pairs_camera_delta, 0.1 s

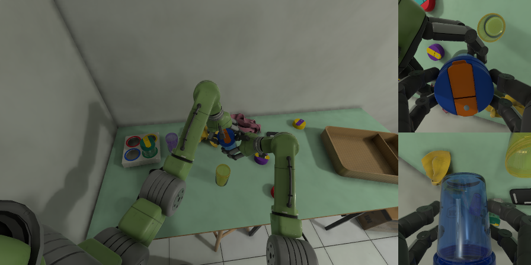R 135 52 759, -56 5 83, -46 81 -36, 54, tips 19 -36 146, 18 34 146, -18 35 146, -18 -37 146. L 111 17 717, 35 53 77, -93 29 22, 61, tips 18 37 146, 18 -40 146, -18 -37 146, -18 36 146. Base. Camera 806, 0 -68 -73

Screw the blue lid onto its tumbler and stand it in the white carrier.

R: position x=+0 y=-1 z=-2 rotation rx=-1.6 ry=-2.4 rz=-3.9 grip=-15 thumb thumb_x=+0 thumb_y=+38 thumb_z=-14 index index_x=+1 index_y=-52 index_z=-26 middle middle_x=+1 middle_y=-53 middle_z=-27 ring ring_x=+1 ring_y=+54 ring_z=-25 | L: position x=+0 y=+0 z=+0 rotation rx=+9.5 ry=+13.5 rz=+20.2 grip=-15 thumb thumb_x=-1 thumb_y=-37 thumb_z=-13 index index_x=+4 index_y=+54 index_z=-24 middle middle_x=+4 middle_y=+51 middle_z=-23 ring ring_x=+4 ring_y=-50 ring_z=-22 | base forward=+0 left=+0 turn_left=+0.0
